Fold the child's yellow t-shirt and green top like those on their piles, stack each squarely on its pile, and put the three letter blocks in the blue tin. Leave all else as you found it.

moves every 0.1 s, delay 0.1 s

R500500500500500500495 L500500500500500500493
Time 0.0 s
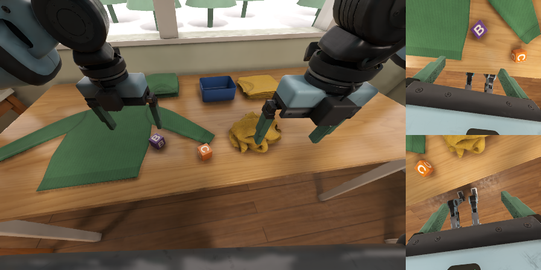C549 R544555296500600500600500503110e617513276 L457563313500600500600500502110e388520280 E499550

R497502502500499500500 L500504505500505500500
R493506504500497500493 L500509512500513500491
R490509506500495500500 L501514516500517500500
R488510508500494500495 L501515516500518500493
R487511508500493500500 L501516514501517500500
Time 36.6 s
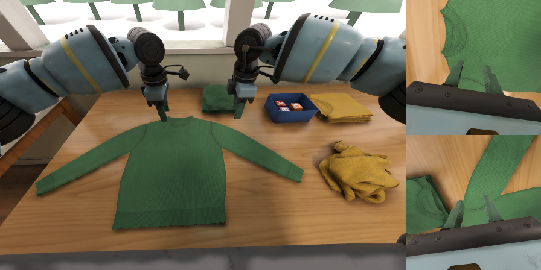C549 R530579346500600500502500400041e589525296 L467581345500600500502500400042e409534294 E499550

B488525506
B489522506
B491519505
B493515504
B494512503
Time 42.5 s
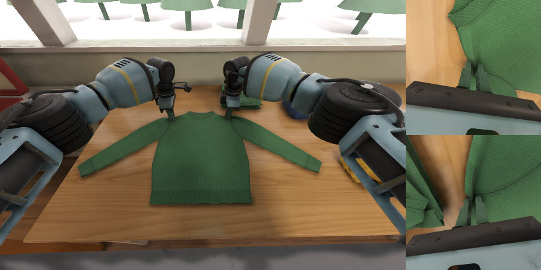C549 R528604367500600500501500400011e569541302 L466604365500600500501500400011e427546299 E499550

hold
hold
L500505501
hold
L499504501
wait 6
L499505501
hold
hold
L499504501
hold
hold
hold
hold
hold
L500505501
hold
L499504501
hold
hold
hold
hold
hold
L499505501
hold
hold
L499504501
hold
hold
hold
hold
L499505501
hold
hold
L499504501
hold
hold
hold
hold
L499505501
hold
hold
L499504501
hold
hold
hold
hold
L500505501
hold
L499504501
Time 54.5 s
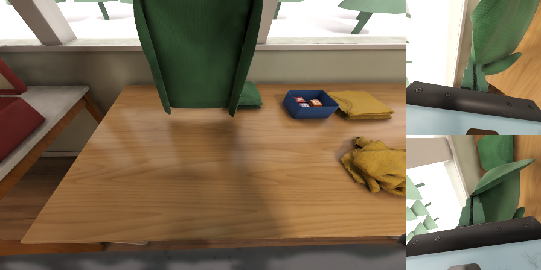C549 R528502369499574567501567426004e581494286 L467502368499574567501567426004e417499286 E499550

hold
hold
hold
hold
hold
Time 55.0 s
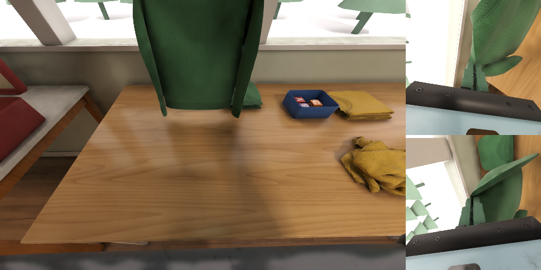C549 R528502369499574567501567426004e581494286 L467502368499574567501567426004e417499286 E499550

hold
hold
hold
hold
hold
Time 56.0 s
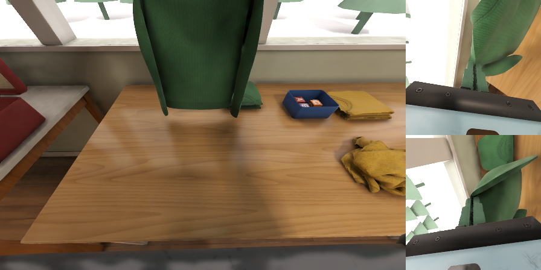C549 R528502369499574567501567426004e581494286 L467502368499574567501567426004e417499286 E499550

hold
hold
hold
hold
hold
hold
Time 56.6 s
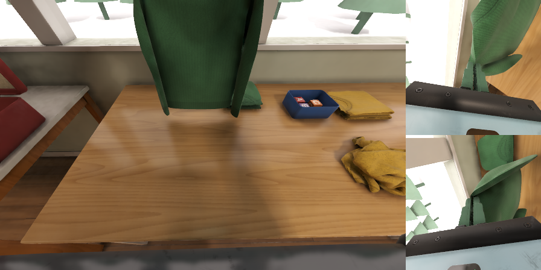C549 R528502369499574567501567426004e581494286 L467502368499574567501567426004e417499286 E499550

hold
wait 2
R500504497e505498497 L500504497
R501508493 L500508494
R501511491500499501500 L499511492
R500513490e513509502 L500512491e488503497
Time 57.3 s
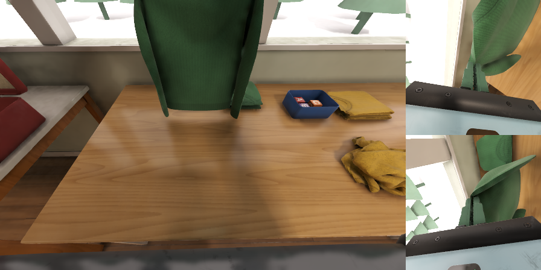C549 R528505366499574567501567426004e585494285 L466505365499574567501567426004e414501286 E499550

R501514488499500500500e512512504 L500514489
R501516486e512510502 L500516486499499500500
R500517483498500500500 L500518483498499500500
R500519481497500500500 L501519481497500500500
R500519480497500500500 L500520480497500500500
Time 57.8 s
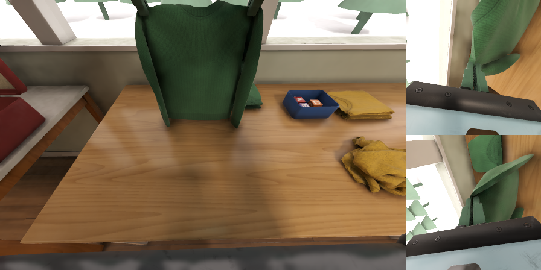C549 R528514358498576565501565424004e592499285 L467514357499576565501565424004e407504285 E499550

R500521480497500500500 L500521480497500500500
R500521480497500500500 L500520480496500500500
R501521480496500500500 L501520480496500500500
R500521479496500500500 L501521479497500500500
R500521478496500500500 L501522478497500500500
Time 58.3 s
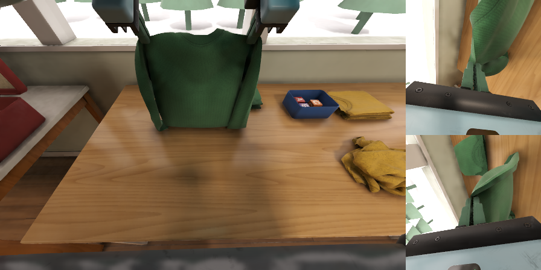C549 R528526347498580561501561420004e598502284 L467526346499579561501561421004e400508284 E499550

R500521478496500500500 L500521478496500500500e490506497
R500521478496500500500 L500521478496500500500e491505497
R500522478496500499500 L500522478496500500500e491505497
R501522477496500499500 L501523477495500500500
R501523476496500500500 L501522477495500500500
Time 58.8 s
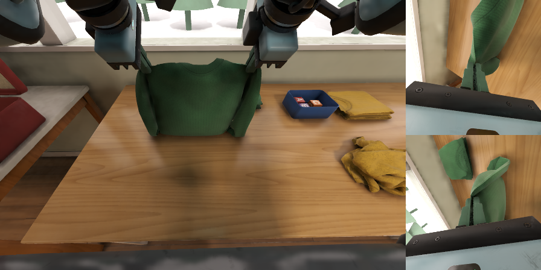C549 R528538334499583555501555417004e603506283 L467538333499583555501555417004e396512282 E499550

R500523476495500500500 L501522477495500500500
R500523476495500500500 L500523476495500500500
R500523475495500500500 L500524475495500500500
R500524475495500500500e504504499 L500524475495500500500
R500524474495500500500 L501524474495500500500
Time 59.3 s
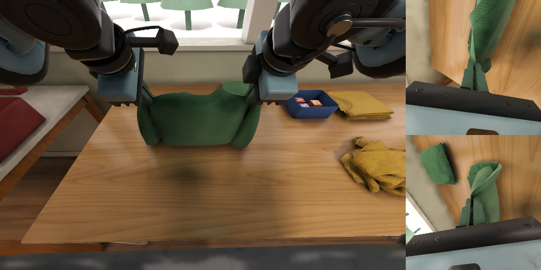C549 R529549322499587549501549413004e606509283 L467549321499587549502549413003e393516282 E499550

R500524474494500500500 L501524473495500500500
R501525473494500500500 L500525473494500500500e496506499
R501525472494500500500 L500526473494500500500
R500523474494500499500 L501523474494500500500
R500514484 L501514484
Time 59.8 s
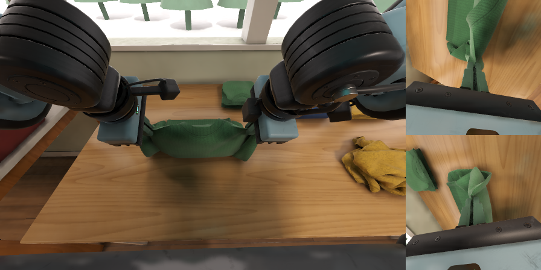C549 R529564306499592539501539408004e607513284 L467564305499592539502539408003e391521282 E499550

L500505495
R500501500
hold
hold
hold
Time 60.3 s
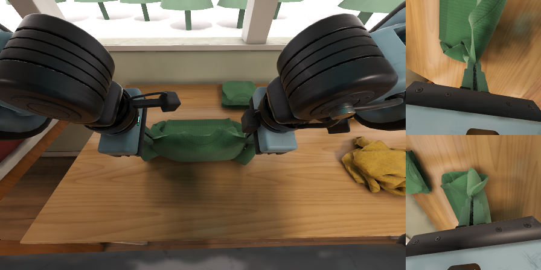C549 R529565305499593538501538407004e607514284 L467565304499593538502538407003e391521282 E499550

hold
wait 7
R500500501 L500500501
R500500503 L500500503 B498500500
R500500505 L500500505 B495500500
R500500506 L500500506 B493500500
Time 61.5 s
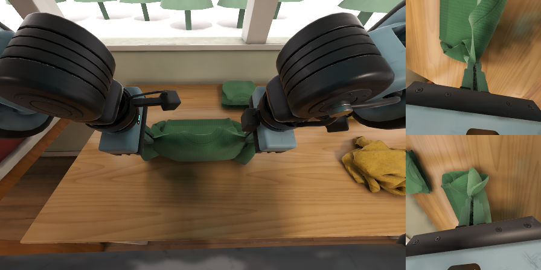C549 R529565306499593538501538407004e607514284 L467565305499593538502538407003e391522282 E499550

R500499507 L500500508 B491500500
R500500510e500499500 L500500511 B489500500
R500500512e500499500 L499500512 B488500500
R499499513e499500501 L499500512 B487500500
R499500514 L499500514 B486500500
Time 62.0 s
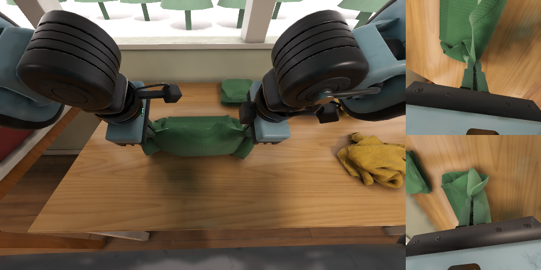C549 R529565312499593538501538407004e607515285 L467565311499593538502538407003e391523283 E499550

R500500515 L500499515 B485500500
R500500516 L500500515 B484500500
R500500516 L500500515 B484500500
R500500515 L499500516 B485500500
R500500515 L499500516 B485500500
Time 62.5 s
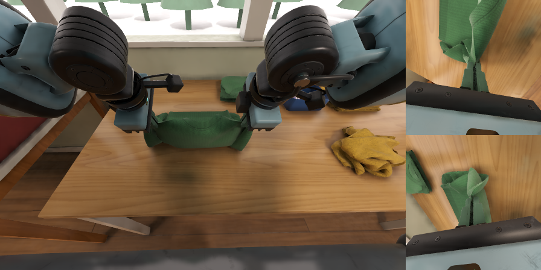C549 R528565321499593538501538407004e605516286 L467565320499593538502538407003e392524284 E499550

R500500515 L500500514 B486500500
R500500513 L500499513 B487500500
R500500512 L500500512 B488500500
R500500511 L500501510 B489500500
R500500509 L499500508 B491500500
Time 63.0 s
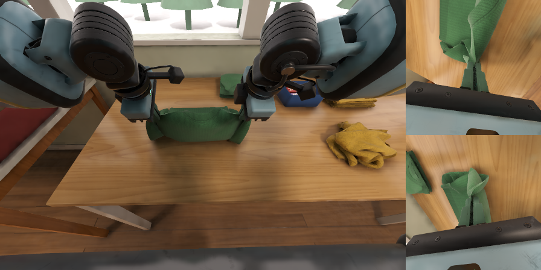C549 R528565328499593538501538407004e604517287 L467565327499593538502538407003e394525285 E499550

R499500506 L499500507e501497500 B493500500
R500500505 L500500506 B495500500
R500500503
L500500501
hold
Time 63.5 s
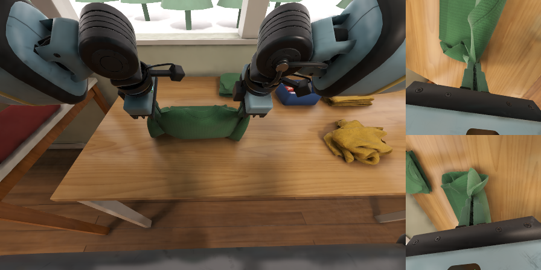C549 R528566330499593538501538407004e603518288 L467566329499593538502538407003e394525285 E499550

hold
hold
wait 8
R500502498 L500502498
R500510489499500500500 L500509489499500500500
R500518479498500500500 L501518479497500500500
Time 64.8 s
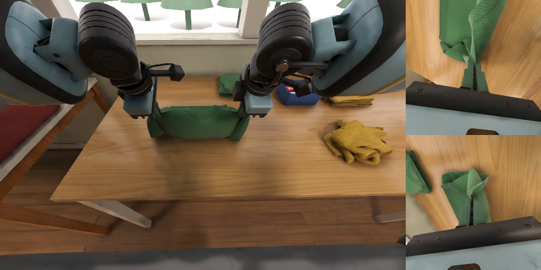C549 R528566329499593538501538407004e604518288 L467566328499593538502538407003e393525285 E499550

R500521475497500500500 L501521475497500500500
R500521475497500500500 L500521475497500500500
R500520477497500500500 L500520477497500500500
R500520478497500500500 L500520478497500500500
R501520478497500500500 L501520478497500500500
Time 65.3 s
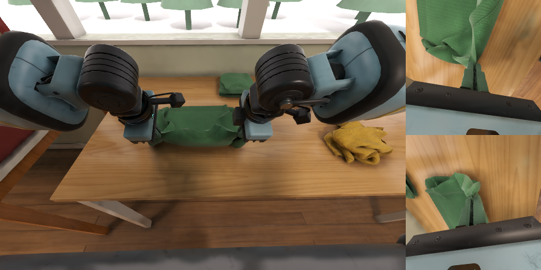C549 R528577316499594533501533406004e606523288 L467577315499594533502533406003e391531284 E499550

R501519479497500500500e500505501 L501519479497500500500e498505500
R500518481497500499500 L501518481497500500500
R499517482 L500517482
R500517483498500500500 L500517483498500500500
R501517483497500500500 L500517484497500500500
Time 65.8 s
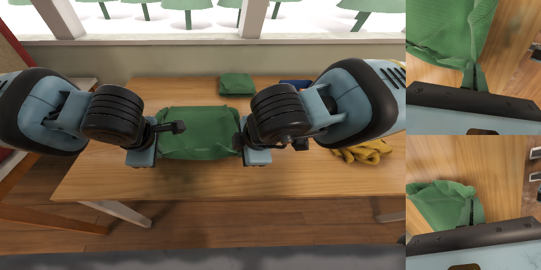C549 R528588305500596529501529404004e606527289 L467588304499596529502529404003e390535284 E499550

R500516484 L500516485
R500515486498500500500 L500515486498500500500
R500515487 L500515486
R500515488498500500500 L501515487498500500500
R500514488 L501514489
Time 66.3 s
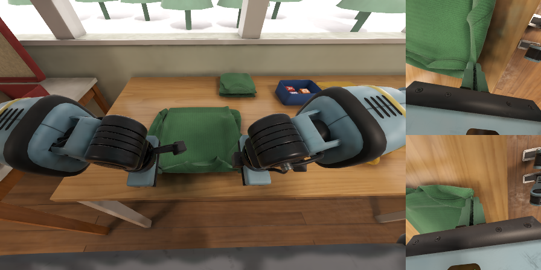C549 R528596297500597526501526403004e605533290 L467596296499597526502526403003e390540285 E499550

R500512490499500500500 L500512491
R500508494 L500507494499501500500
hold
L500500500
hold
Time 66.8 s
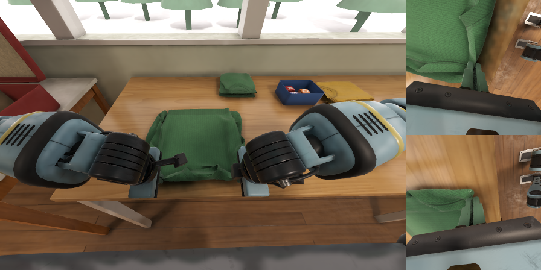C549 R528601294500597525501525403004e605535290 L467600293500597524501524403003e391543285 E499550

hold
R501500500500500500526 L500500500500500500526
hold
R500500500
hold
hold
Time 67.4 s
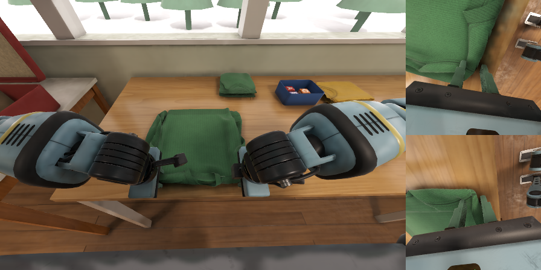C549 R529601294500597525501525403030e605535290 L467600293500597524501524403029e390543285 E499550

hold
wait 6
R500490497499500500500e501490499 L500491497
R500480495498500500503 L500481495499499500503
R500477496 L500477495498499500500
R500480497498500500503 L500480497498500500504
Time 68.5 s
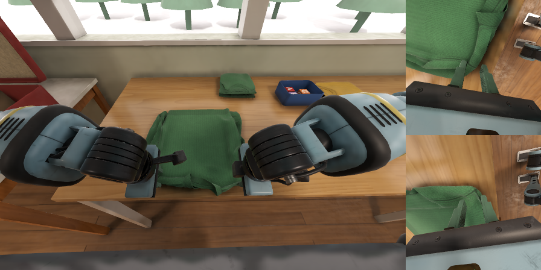C549 R529596293500597523501523403033e605532290 L467596292499597523502523403029e390541285 E499550

R500483498 L500484499498500500500
R500488500498500500500 L500488499498500500503
R501492501498500500500 L500492501498500500500
R501494503498500500500 L499495504498500500500
R501496506497500500500 L498496507498500500500
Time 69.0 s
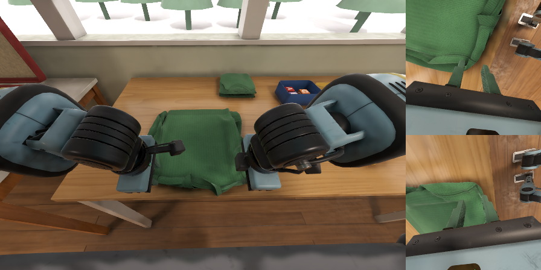C549 R529588293500598519501519402034e606528289 L467588292500598519502519402034e390536284 E499550

R502497509497500500503 L497496509498500499500
R503497513498500500500 L497497513498500499500
R503496516498500500500 L496497516498500500503
R503497519498500500500 L496497518497500500500
R503497521498500500500 L495497521497500500504e499496499
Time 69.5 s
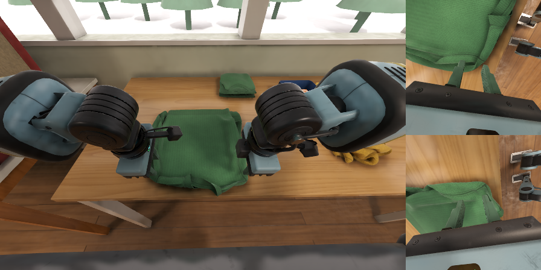C549 R530586300500599515501515401037e608528288 L465586300500599515502515401037e388536283 E499550

R504497524497500500500e501498499 L494498524498500500500
R505497527 L494497527498500500500
R505498530498500500503 L493497530498500500500
R505499531497500500500 L492498532497500500500
R505498534497500500500 L492498535497500500500
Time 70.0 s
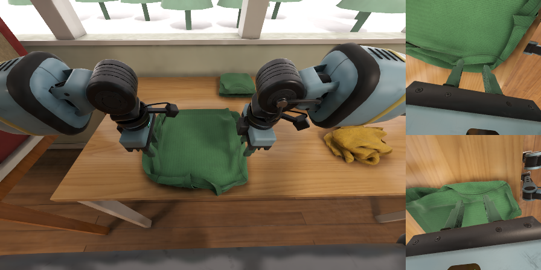C549 R533584315500600509501509400040e607528288 L462585315500600509502509400039e389535283 E499550

R506498537498500500500 L492499538498500500503
R506499540498500500500 L491499541498500500500
R507500542497500500500e486500508 L490499542498500500500e514498509
R507500544497500500503 L490499544497500500500e517496510
R507499546498500500500 L490499546497500500500
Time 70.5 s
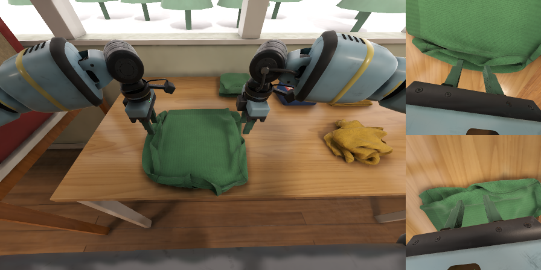C549 R536584338500600503501503400043e601529292 L457584337501600504502503400042e396535288 E499550

R508500547498500500500 L489499548498500500500
R507500546498500500500 L490500547498500500500
R505499530 L493500531
R502500511 L498500512500500501500
L500499501
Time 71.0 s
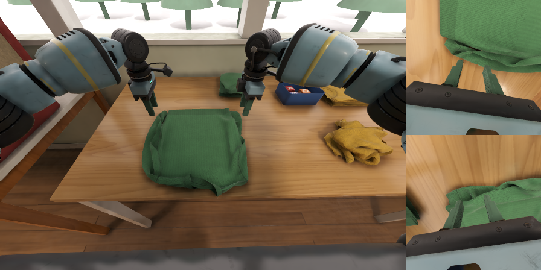C549 R539584356500600499501499400043e590530296 L453584356500600499502499400042e408535293 E499550

hold
hold
B508500500
B522501500
B534501499
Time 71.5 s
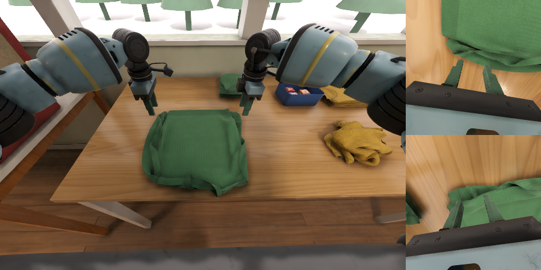C549 R539583356500600501502501400043e590531298 L453583356500600501502501400042e408535295 E499550

B538501499
B531501500
B516500500
R499497496500500500500
hold
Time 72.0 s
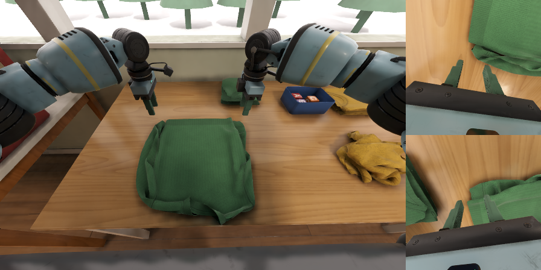C549 R539584356500600500501500400043e590530296 L453584356500600500502500400042e408535293 E499550

R500499499 L500499499
hold
hold
hold
hold
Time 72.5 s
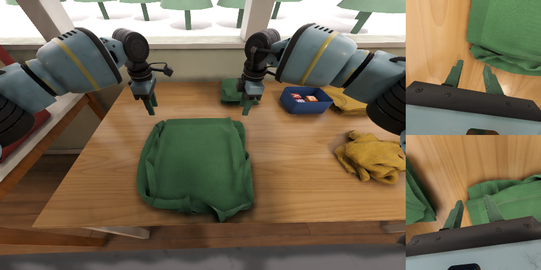C549 R539584356500600500501500400043e590530297 L453584356500600500502500400042e408535294 E499550

R499507500 L500507499
R499516500 L501515499
R498521499 L501521499
R498522499 L502523498
R498523499 L501523498
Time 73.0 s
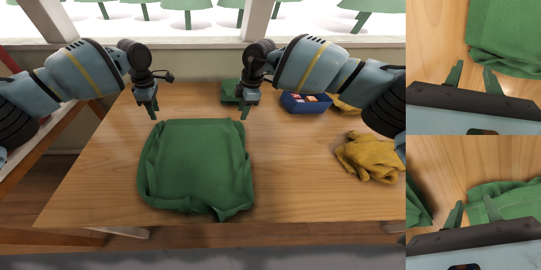C549 R538592356500600500501500400043e589535297 L453592355500600500502500400042e407539293 E499550

R498523499 L501523498
R499521500 L501520498
R499517500 L501517498
R499510500 L501510499
hold
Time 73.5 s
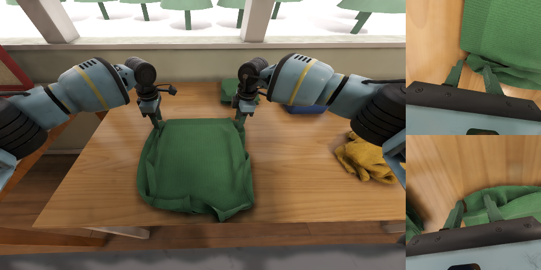C549 R537602355500600500501500400043e589539297 L454602354500600500502500400042e407544293 E499550

hold
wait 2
R500501500
R500502500 L500502500
R500503500500500499500 L500503500
R500504500 L500504500
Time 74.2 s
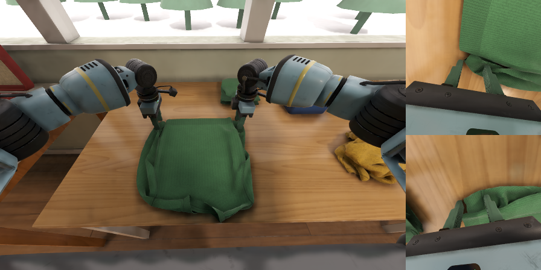C549 R537602355500600500501500400043e589540297 L454602354500600500502500400042e407545293 E499550

R500504500 L500504501
R500504500 L500504500
R500504500 L500503500
L499504500
R500504500500500500493 L500504500500500500493
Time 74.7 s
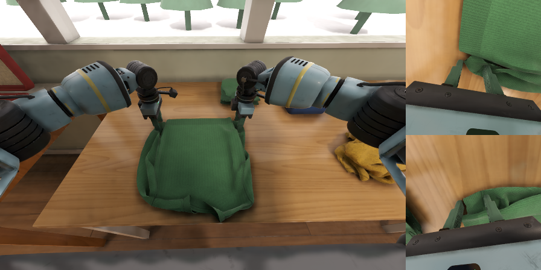C549 R537603356500600500501500400043e588540298 L454603355500600500502500400042e407545293 E499550

hold
hold
hold
R500504500501500500490 L500504501501500500492
R500504500501500500490
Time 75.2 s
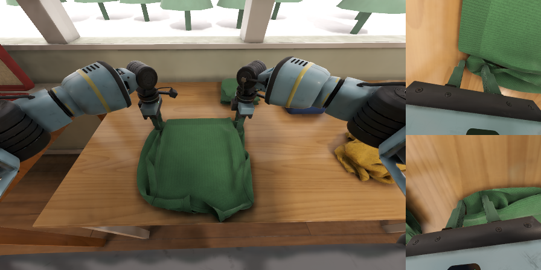C549 R537603355500600500501500400027e589540298 L454603355500600500502500400028e407545293 E499550

L499504501500500500500
hold
R501504501500500500494 L499504501500500500493
hold
hold
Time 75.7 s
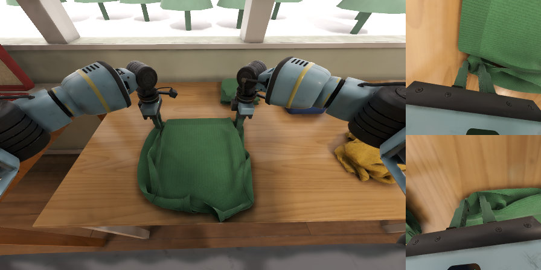C549 R537603355500600500501500400021e589540298 L454603355500600500502500400021e407545293 E499550

hold
R500504502500500500492 L500504501501500500492
hold
hold
hold
R500504501501500500494 L499504501500500500494
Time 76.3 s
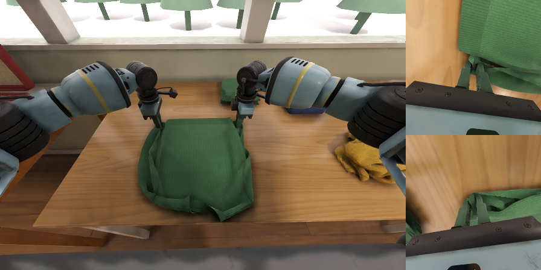C549 R537603355500600500501500400014e589540298 L454603355500600500502500400013e407546293 E499550

hold
R501504501500500500500
hold
hold
hold
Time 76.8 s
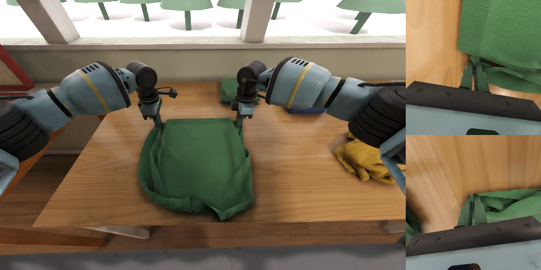C549 R537603355500600500502500400007e589540298 L454603355500600500502500400006e407546293 E499550

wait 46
L500505501
hold
L499504501
hold
hold
R504501501500501499500 L498499501500499500500
R507498501500502499500 L496495501500498500500
R510496500500504500495 L493492500500497500495
R512493498500505500500 L491490499500496500500
R515492498500505500500 L488491499500494500500
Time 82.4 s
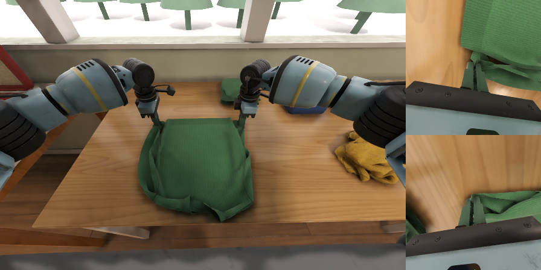C549 R541601355501600500496500400004e592539296 L451600354500600500506500400003e405544292 E499550

R519493497500507500500 L484493498500493500500
R523493496500509500500 L479494495499491500500
R527492495500510500500 L474494493499489500500
R530493494500511500500 L470495492500488500500
R532494492500513500500 L468495491500487500500
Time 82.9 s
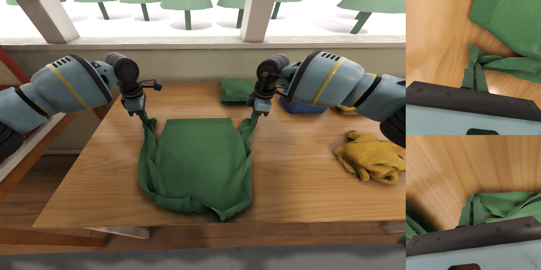C549 R555597353500600500479500402004e603537292 L439597352500600500524500403003e395543288 E499550

R532494491500514500500 L468496490500487500500e477494486
R531495492500513500500 L469497490500487500500
R530497492499513500500 L470497490500487500500
R528498492499513500500 L472498489499488500500
R525499491500512500500 L476500488499488500500
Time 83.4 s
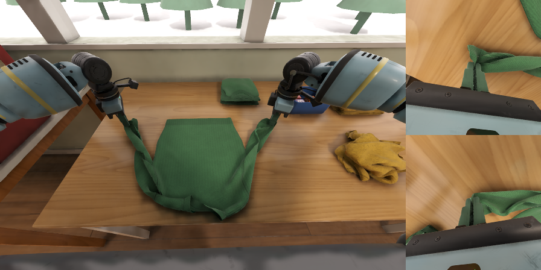C549 R572595348500600500455500410004e615536284 L422595346500600500547500412003e383542279 E499550

R522501490500511500500 L478501488500488500500
R521502489500511500500 L479502488500489500500
R521503488500511499500 L480504487500489500500
R520505487500511499500e515498485 L481505486500489500500
R519506486499511500500 L481506486500489500500
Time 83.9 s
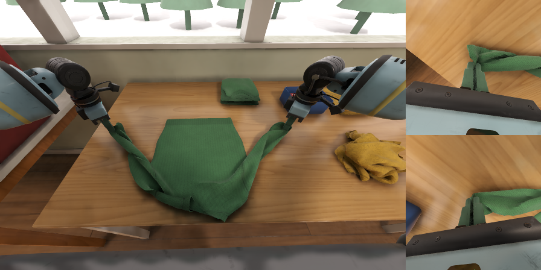C549 R583596342501600500438501422004e624536276 L411596339500600500565500424003e374543270 E499550

R518506485499511501500 L482507485499489500500
R518508483500511500500 L483508484499490500500
R517510483500511500500 L484509483500490500500
R514509484500510500500 L485509484500490500500
R509506490 L491505490500493500500
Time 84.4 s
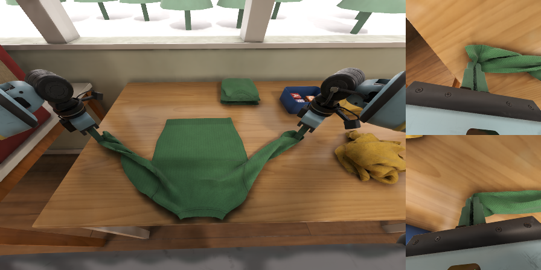C549 R593601333500600500423500436004e631538266 L401601330500600500578500438003e367544261 E499550

R503502497500502500500
hold
hold
hold
R499489494500502500500 L501490494500498500500e497493496
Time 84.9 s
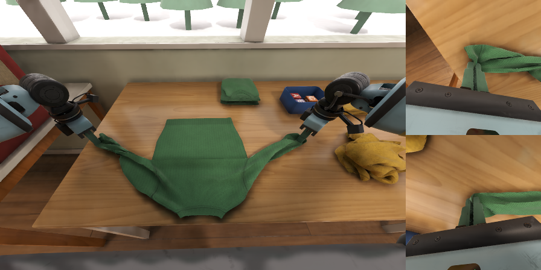C549 R593601332500600500422500437004e632538265 L401601329500600500580500440003e367544260 E499550

R498479488500505500500 L502480488500495501500
R498475485500507500500 L503475485500493501500
R497478484499507500500 L503478484500493500500
R497480484500507500500 L503481484500493500500
R498483484500508500500 L503483483500492500500
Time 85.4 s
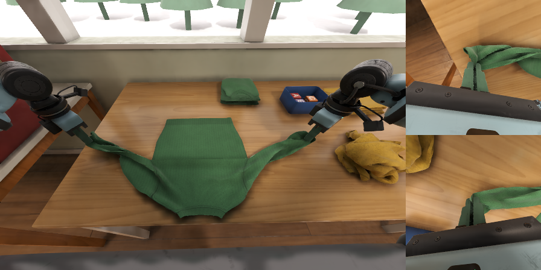C549 R592589324500600500415500447004e636535260 L402589322499600500586501449003e364540255 E499550

R498486483499508500500 L503486482500492500500
R497490482499508500500 L503490482499492499500
R498493481500509500500 L502494481499491499500
R498495480500510500500e508498486 L502495480500490500500
R498497479500510500500e507498486 L503496479500490500500
